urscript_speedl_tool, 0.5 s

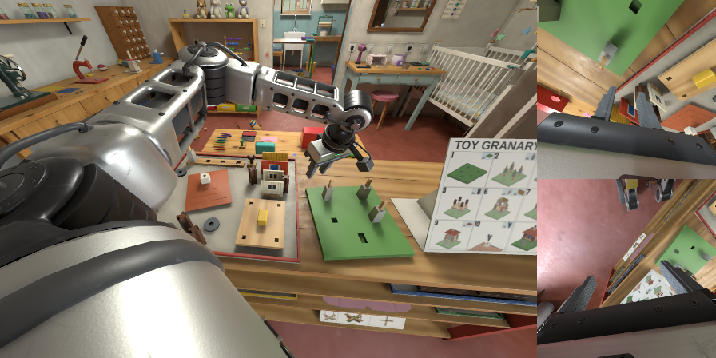R 362 94 -7, 0 100 0, -73 0 69, 110. L 140 341 398, -12 96 26, -90 0 -43, 36. Base. Head 43 43. Camera 479, 0 68 73, 100 0 0

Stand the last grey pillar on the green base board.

speedl(in_tool([0.000, 0.000, 0.000, 0.00, 0.00, 0.00]), a=5) # right
rq_move(0) # right
speedl(in_tool([-0.180, 0.152, 0.054, -0.11, 0.14, -0.46]), a=5) # left
rq_move(172) # left
set_base([0.000, 0.000, 0.000])
set_head([0.00, 0.00])
